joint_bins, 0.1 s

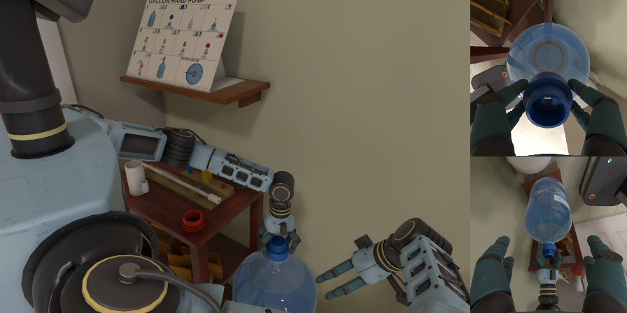R joints 71 40 -86 73 110 -62 -159, 545 -130 894, -2 54 -84, -100 -3 0, 112, tips 19 -66 131, 19 66 131, -19 66 131, -19 -66 131. L joints 65 16 -91 57 73 -72 -159, 542 102 786, 0 0 -100, 91 -40 0, 57, tips 20 35 131, 19 -38 131, -19 -40 131, -19 38 131. Torso joints 737. Base. Camera 79 -408 1453, 47 75 -46, 85 -53 -1

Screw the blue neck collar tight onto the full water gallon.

128 128 128 128 128 128 128 255 128 128 128 128 128 128 128 128 128 128 128 128 128 128 128 129 128 128 128 154 127 131 128 128 126 128 128 126 128 128 130 128 128 128 128 128
